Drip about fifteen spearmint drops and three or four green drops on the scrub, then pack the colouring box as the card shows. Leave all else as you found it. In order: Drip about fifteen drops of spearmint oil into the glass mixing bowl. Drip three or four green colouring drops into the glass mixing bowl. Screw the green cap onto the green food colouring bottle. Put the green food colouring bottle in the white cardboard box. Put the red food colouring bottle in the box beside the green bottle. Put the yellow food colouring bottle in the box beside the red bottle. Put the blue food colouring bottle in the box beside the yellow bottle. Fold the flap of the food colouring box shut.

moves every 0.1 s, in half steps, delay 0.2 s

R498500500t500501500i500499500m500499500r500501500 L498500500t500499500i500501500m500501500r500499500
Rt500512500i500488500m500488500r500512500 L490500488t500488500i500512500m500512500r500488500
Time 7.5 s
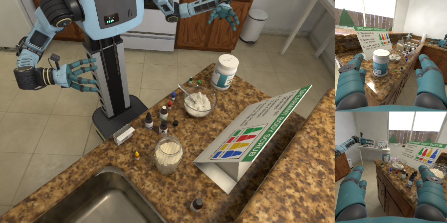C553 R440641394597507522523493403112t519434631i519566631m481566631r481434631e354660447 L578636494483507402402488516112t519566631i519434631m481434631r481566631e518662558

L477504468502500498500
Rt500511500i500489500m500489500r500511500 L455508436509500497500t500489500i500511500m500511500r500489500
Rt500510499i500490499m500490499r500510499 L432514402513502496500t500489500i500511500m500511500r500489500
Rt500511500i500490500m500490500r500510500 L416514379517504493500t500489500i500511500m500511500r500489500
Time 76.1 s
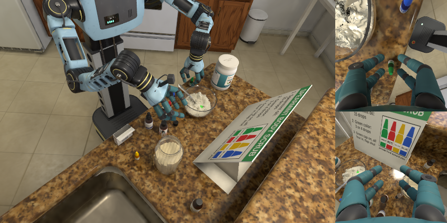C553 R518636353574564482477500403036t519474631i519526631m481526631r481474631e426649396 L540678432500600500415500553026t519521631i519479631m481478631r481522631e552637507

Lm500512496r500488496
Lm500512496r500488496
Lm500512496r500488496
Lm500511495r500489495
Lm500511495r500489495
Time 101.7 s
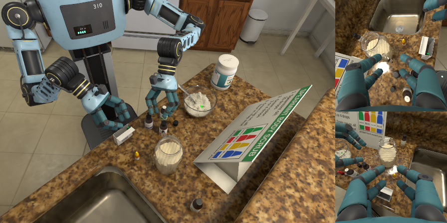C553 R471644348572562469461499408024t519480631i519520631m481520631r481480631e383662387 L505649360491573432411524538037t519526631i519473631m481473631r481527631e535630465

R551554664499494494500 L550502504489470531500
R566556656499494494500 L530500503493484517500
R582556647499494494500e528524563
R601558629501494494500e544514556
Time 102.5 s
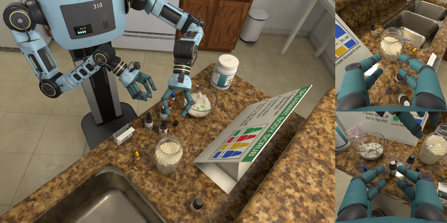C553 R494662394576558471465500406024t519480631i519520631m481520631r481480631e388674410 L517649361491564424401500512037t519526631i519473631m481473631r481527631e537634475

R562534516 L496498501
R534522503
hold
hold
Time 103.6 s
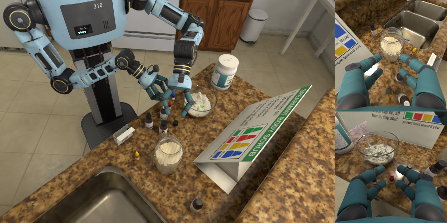C553 R509669400578556472466500406024t519480631i519520631m481520631r481480631e398672415 L517649361491564424401500512037t519526631i519473631m481473631r481527631e537634475

hold
hold
R513510494e507492479
R526522490e514484466
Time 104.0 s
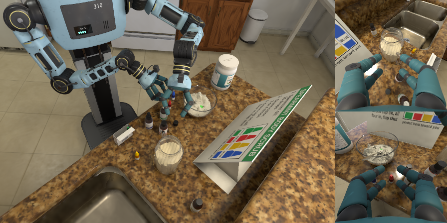C553 R509669399578556472466500406024t519480631i519520631m481520631r481480631e398672415 L517649361491564424401500512037t519526631i519473631m481473631r481527631e537634475

R535528485e517482468
R533526485
R522518491
hold
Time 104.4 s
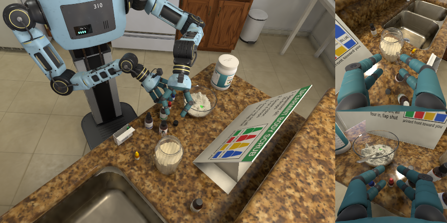C553 R514672398578556471466500406024t519480631i519520631m481520631r481480631e399670411 L517649361491564424401500512037t519526631i519473631m481473631r481527631e537634475

hold
hold
hold
Rm500497501r500503501
Rm500492498r500508498
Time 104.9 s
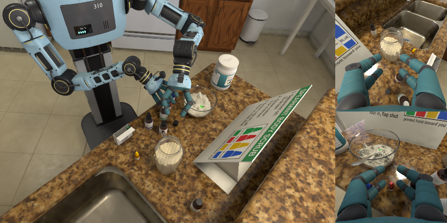C553 R516674397578556472466500406024t519480631i519520631m481520631r481480631e401669411 L517649361491564424401500512037t519526631i519473631m481473631r481527631e537634475

hold
Rm500492498r500508498
Rm500493497r500507497
Rm500493497r500507497
Rm500493497r500507497
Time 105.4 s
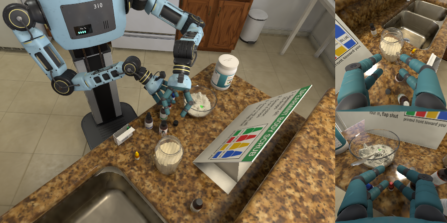C553 R516674397578556472466500406024t519480631i519520631m481512629r481488630e401669411 L517649361491564424401500512037t519526631i519473631m481473631r481527631e537634475

Rm500493497r500507497
Rm500493497r500507497
hold
hold
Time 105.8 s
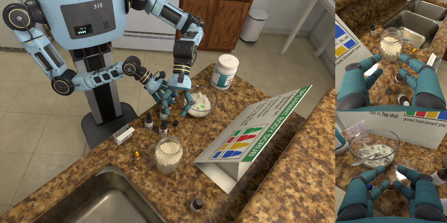C553 R516674397578556472466500406024t519480631i519520631m481511629r481490629e401669411 L517649361491564424401500512037t519526631i519473631m481473631r481527631e537634475

hold
R496478501
R490456500
R464436500500502500500
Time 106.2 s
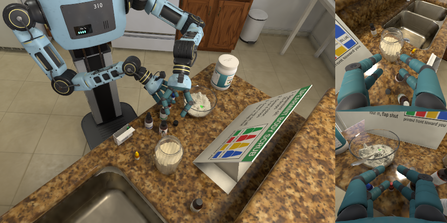C553 R516674397578556472466500406024t519480631i519520631m481511629r481490628e401669411 L517649361491564424401500512037t519526631i519473631m481473631r481527631e537634475

R431428501500504500500
R393434499500506500500e450518486
R366444491500510500500e425524486
R352458475500512500500e409522484
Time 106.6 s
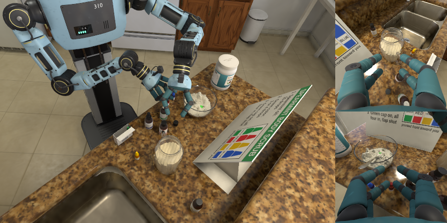C553 R512666397578556471465500406024t519480631i519520631m481511629r481490628e400669410 L517649361491564424401500512037t519526631i519473631m481473631r481527631e537634475

R352468452500514502500e400518482
R362480425500514502500e399510476
R378486400500514502500e405500471
R406486378500514502500e425490462
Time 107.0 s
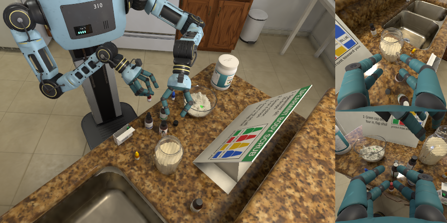C553 R490659393576556467460500408024t519480631i519520631m481511629r481490628e387673408 L517649361491564424401500512037t519526631i519473631m481473631r481527631e537634475

R431484361500514502500e448482455
R457484362e473478453
R475486375500508500500e489478456
R487494405
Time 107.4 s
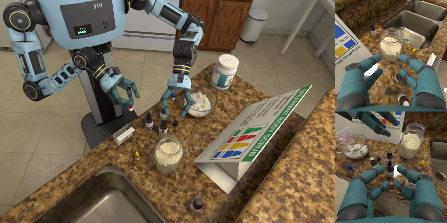C553 R473656373573556462453500411024t519480631i519520631m481511629r481490628e373671400 L517649361491564424401500512037t519526631i519473631m481473631r481527631e537634475

R492500434
R493504465498504500500
hold
hold
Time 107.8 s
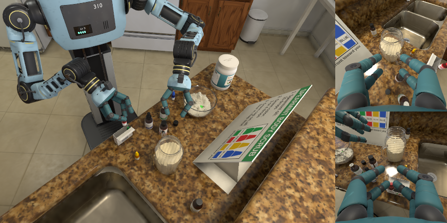C553 R471656358572557460451500413024t519480631i519520631m481511629r481490628e372669396 L517649361491564424401500512037t519526631i519473631m481473631r481527631e537634475

hold
hold
hold
hold
R499500504
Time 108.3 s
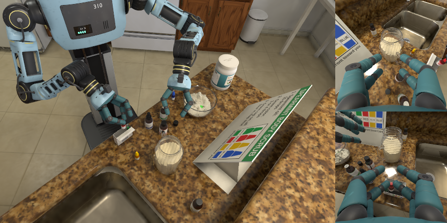C553 R471656356572556459450500413024t519480631i519520631m481511629r481490628e372669396 L517649361491564424401500512037t519526631i519473631m481473631r481527631e537634475

hold
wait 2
R497508504
R497516504498500500500
R497524504
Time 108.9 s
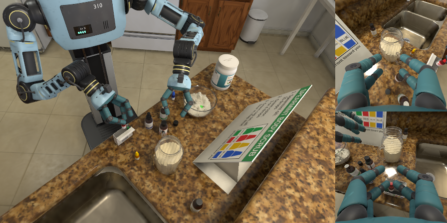C553 R471656357572556459450500413024t519480631i519520631m481511629r481490628e372670397 L517649361491564424401500512037t519526631i519473631m481473631r481527631e537634475

R498528502
R498540502
R500548502
R498552502
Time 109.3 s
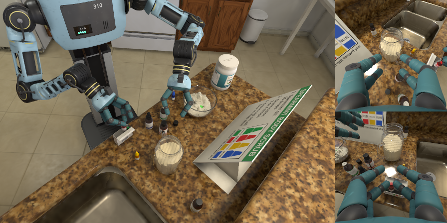C553 R471660357572556458450499413024t519480631i519520631m481511629r481490628e370670398 L517649361491564424401500512037t519526631i519473631m481473631r481527631e537634475

R498546502
R497532504
hold
hold
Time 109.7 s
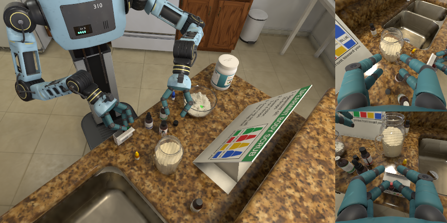C553 R471668357572556458450499413024t519480631i519520631m481511629r481490628e368672401 L517649361491564424401500512037t519526631i519473631m481473631r481527631e537634475

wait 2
Rm500495498r500505498
Rm500498499r500502499
Rt500499500i500501500m500501500r500499500
R498494502t500496500i500504500m500503500r500497500
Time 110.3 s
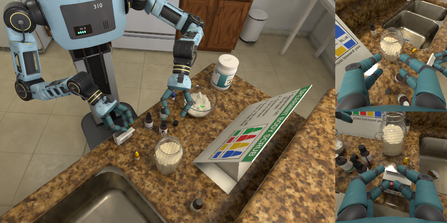C553 R471669357572556458450499413024t519480631i519520631m481511629r481490628e367672402 L517649361491564424401500512037t519526631i519473631m481473631r481527631e537634475

R491476503t500498500i500502500m500503500r500497500
R490456496502506502500
R506450464505520507500m500506501r500493501e554484466
R528460427509534509500m500507502r500492502e590474454
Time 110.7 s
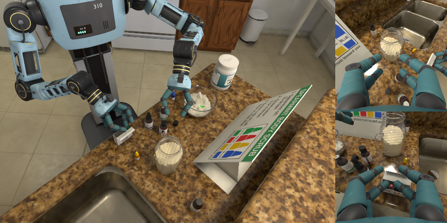C553 R471667357572556458450499413029t519477631i519522631m481514629r481487629e367672402 L517649361491564424401500512037t519526631i519473631m481473631r481527631e537634475

R543492408510540512500m500507502r500492502
R549520409511538510500
R542536430507528507500m500503501r500497501
R532536450
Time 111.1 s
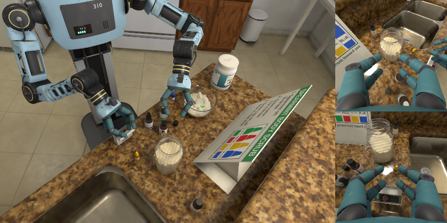C553 R475663346561562450437500423029t519477631i519522631m481520630r481480630e377669396 L517649361491564424401500512037t519526631i519473631m481473631r481527631e537634475

R518524475
R508512487m500501500r500499500
hold
hold
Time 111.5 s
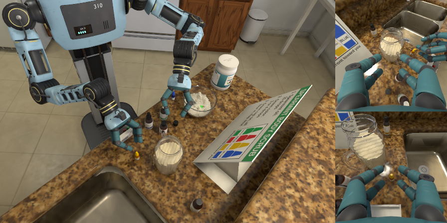C553 R480668338555564446430500429029t519477631i519522631m481522631r481478631e387667395 L517649361491564424401500512037t519526631i519473631m481473631r481527631e537634475

hold
hold
R507514491m500499500
R517528480t500504499i500494499m500494499r500506499
R524534474t500503500i500498500m500498500r500502500
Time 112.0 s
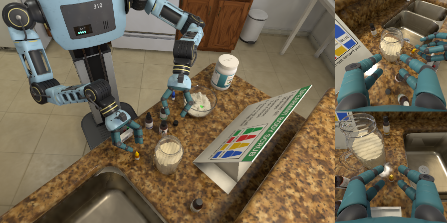C553 R481669337555564446430500429029t519477631i519522631m481523631r481478631e387667395 L517649361491564424401500512037t519526631i519473631m481473631r481527631e537634475

R522530475t500505498i500493498m500493498r500507498
R515520484t500500501i500499500m500499500r500500501
R507510493i500501501m500501501
Rt500498501m500503501
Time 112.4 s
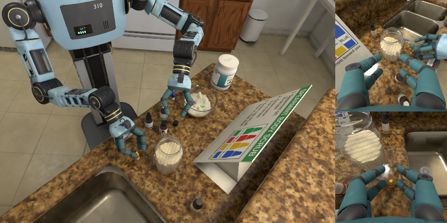C553 R484674333554564446430500429020t519482630i519517630m481517630r481482630e390666394 L517649361491564424401500512037t519526631i519473631m481473631r481527631e537634475

Ri500502501
Rm500501500
hold
Rm500496501r500504500
Rm500492498r500508498
hold
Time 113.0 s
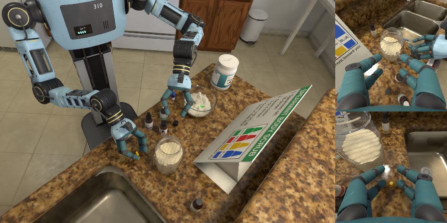C553 R485675333555564446430500429024t519480631i519520631m481520631r481481631e390666394 L517649361491564424401500512037t519526631i519473631m481473631r481527631e537634475

Rm500492498r500508498
Rm500493497r500507497
Rm500493497r500507497
Rm500493497r500507497
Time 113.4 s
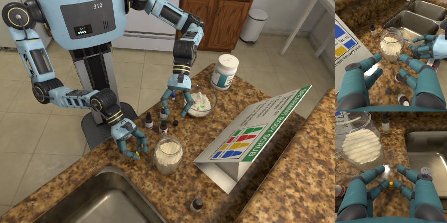C553 R485675333555564446430500429024t519480631i519520631m481512630r481488630e390666394 L517649361491564424401500512037t519526631i519473631m481473631r481527631e537634475

Rr500507497
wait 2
R498476502
R495450503500498500500
R488418512500492500500e502482474
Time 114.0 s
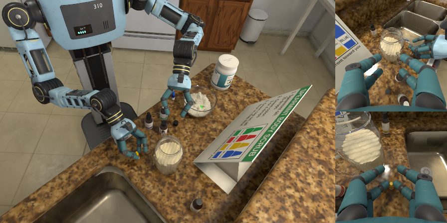C553 R485675333555564446430500429024t519480631i519520631m481511629r481489629e390665394 L517649361491564424401500512037t519526631i519473631m481473631r481527631e537634475

R476396526500484500500e493480468
R453392551500474500500e472488471
R435402575500466500500
R421440589500466500500
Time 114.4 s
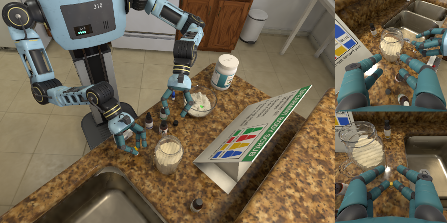C553 R483662335557564449433500426024t519480631i519520631m481511629r481489629e389663390 L517649361491564424401500512037t519526631i519473631m481473631r481527631e537634475

R421478591500470500500
R438510573502478500500
R458524550502486502500
R478520527
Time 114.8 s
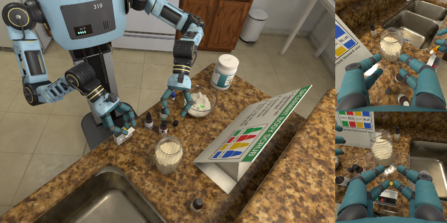C553 R472653348565563459447500415024t519480631i519520631m481511629r481489629e378667392 L517649361491564424401500512037t519526631i519473631m481473631r481527631e537634475

hold
R495504507500498500500
hold
hold
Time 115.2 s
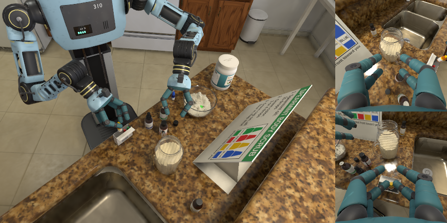C553 R468656353567564462450500413024t519480631i519520631m481511629r481489629e375668394 L517649361491564424401500512037t519526631i519473631m481473631r481527631e537634475

hold
hold
R500508502
R500518502
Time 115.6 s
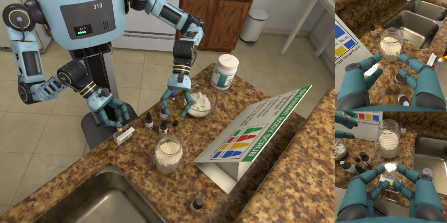C553 R468656353567564462451500413024t519480631i519520631m481511629r481489629e374668394 L517649361491564424401500512037t519526631i519473631m481473631r481527631e537634475

R500524502
R500528502
R498538502
R498548502
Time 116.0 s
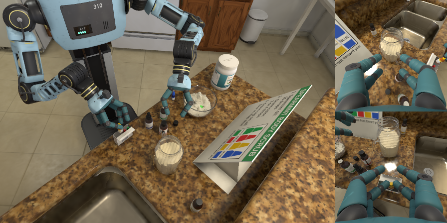C553 R468660353567564462451500413024t519480631i519520631m481511629r481489629e373669396 L517649361491564424401500512037t519526631i519473631m481473631r481527631e537634475

R498552502
R498546502
R500532502
hold
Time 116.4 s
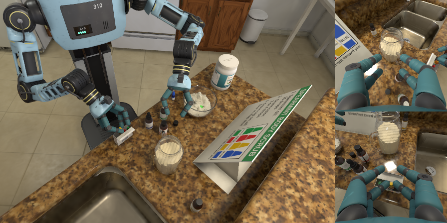C553 R468666353567564462451500413024t519480631i519520631m481511629r481489629e371671398 L517649361491564424401500512037t519526631i519473631m481473631r481527631e537634475

hold
R498500502
hold
hold
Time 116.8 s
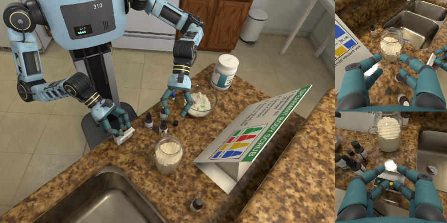C553 R468669353567564462451500413024t519480631i519520631m481511629r481489629e370671400 L517649361491564424401500512037t519526631i519473631m481473631r481527631e537634475

hold
Rm500495498r500505498
Rm500498499r500502499
Rt500499500i500501500m500501500r500499500
R498496502t500496500i500504500m500503500r500497500e497496493
R494480509t500498500i500503500m500503500r500497500
R497460520500498500500
R517448549500494498500m500506501r500493501
R542448582498490498500m500507502r500493502
R568456610499484496500m500507502r500493502
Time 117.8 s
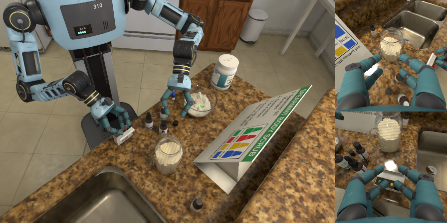C553 R468667354567564462451500413029t519477631i519523631m481514629r481486629e370671399 L517649361491564424401500512037t519526631i519473631m481473631r481527631e537634475

R584466625497480495500r500495501
R590476634497476493500e568502519
R594486636497474491500m500502500e563500522
R594498636497472491500
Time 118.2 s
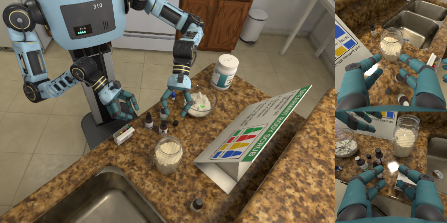C553 R477660369570563467457500410029t519477631i519523631m481521631r481479631e378671400 L517649361491564424401500512037t519526631i519473631m481473631r481527631e537634475

R594508636499472492500
R592522634499472492500
R589534630499476492500
R581542612499480494500e541500537
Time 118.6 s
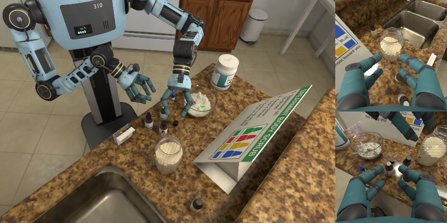C553 R493659390577560476470500405029t519477631i519523631m481522631r481478631e389671404 L517649361491564424401500512037t519526631i519473631m481473631r481527631e537634475

R573544591499484494500e538498530
R560540558501490496500e531496519
R546534530
R529522511
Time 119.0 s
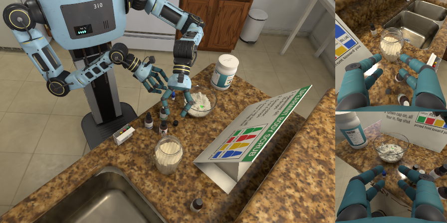C553 R508666410581557485482500402029t519477631i519523631m481523631r481478631e397671412 L517649361491564424401500512037t519526631i519473631m481473631r481527631e537634475

hold
hold
hold
hold
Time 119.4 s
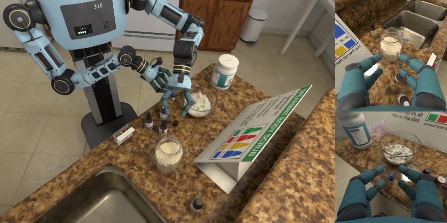C553 R513669413581556486483500401029t519477631i519523631m481523631r481478631e399671413 L517649361491564424401500512037t519526631i519473631m481473631r481527631e537634475

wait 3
R496498499
hold
hold
R514510498t500502499i500496499m500497499r500503499e508490485
R529522495t500507498i500490497m500490497r500509497e518482477
R539528494t500502499i500496499m500497499r500503499e524480477
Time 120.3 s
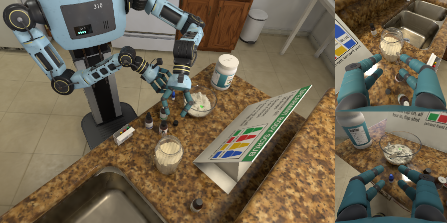C553 R513669412582556486483500401029t519477631i519523631m481523631r481478631e399671413 L517649361491564424401500512037t519526631i519473631m481473631r481527631e537634475

R535526493t500506499i500491498m500491498r500509498
R523518496t500500501i500499501m500500501r500500501
Rt500498502i500504502m500503502r500497502
Rt500497501i500506502
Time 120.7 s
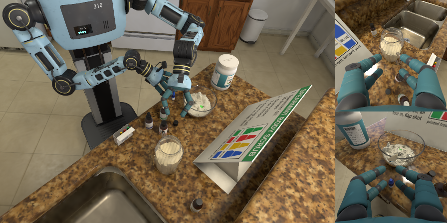C553 R519673411581556486483500401016t519483630i519515629m481516629r481485629e403668410 L517649361491564424401500512037t519526631i519473631m481473631r481527631e537634475

R500500502m500504501
Ri500502500
hold
Rm500497501r500503501
